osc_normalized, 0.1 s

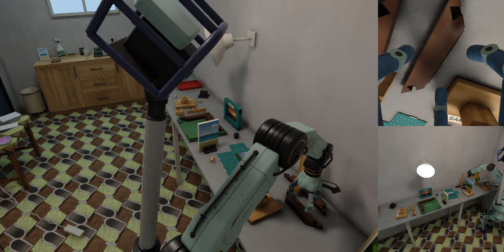R 526 216 878, 0 -1 -100, -100 2 0, 70, tips 0 -43 147, 37 21 146, -37 22 146. Base. Camera -117 -328 1655, 26 83 -49, 95 -31 -4

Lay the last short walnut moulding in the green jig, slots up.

[-0.008, 0.001, -0.073, -0.001, 0.001, 0.008, 0.01, 0.000, 0.000, 0.000, 0.000, 0.000, 0.000, 0.000, 0.000, 0.000, 0.000, 0.000, 0.000]
